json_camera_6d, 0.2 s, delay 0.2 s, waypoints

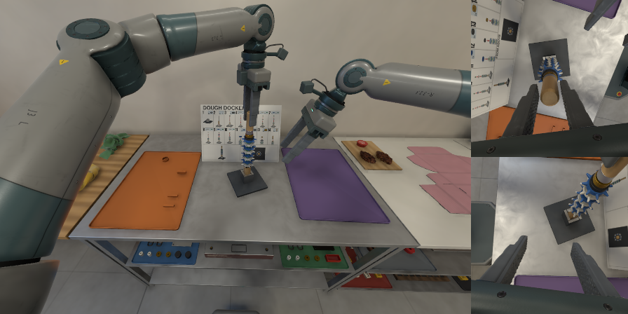R 169 -19 538, -42 65 63, 15 -64 76, 74. L 50 -132 564, 0 76 65, 36 60 -71, 37. Base. Head 1 40. Camera 588, 0 -77 -64
{"right": {"position": [0.169, -0.019, 0.538], "rotation": [-0.896, -0.409, -0.170, 0.148, -0.637, 0.756], "gripper": 0.074}, "left": {"position": [0.050, -0.132, 0.564], "rotation": [0.933, -0.231, 0.275, 0.359, 0.603, -0.712], "gripper": 0.037}, "base": [0.000, 0.000, 0.000], "head": [0.025, 0.692]}

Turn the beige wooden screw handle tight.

{"right": {"position": [0.169, -0.019, 0.538], "rotation": [-0.899, -0.400, -0.176, 0.137, -0.641, 0.755], "gripper": 0.074}, "left": {"position": [0.051, -0.132, 0.564], "rotation": [0.190, -0.631, 0.752, 0.982, 0.125, -0.143], "gripper": 0.037}, "base": [0.000, 0.000, 0.001], "head": [0.028, 0.693]}
